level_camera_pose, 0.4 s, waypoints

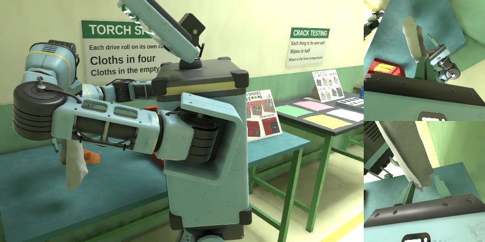R -419 458 987, 44 62 -65, -82 -1 -57, 50. L -382 288 933, -18 91 38, -87 -33 37, 2. Base. Camera 665, 1 32 95, 100 -4 0
R395614497544562435418499443050 L404572483482591538413467537002 B500500500

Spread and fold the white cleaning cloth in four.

R397616498546561436419499441050 L404572483482591538413467537000
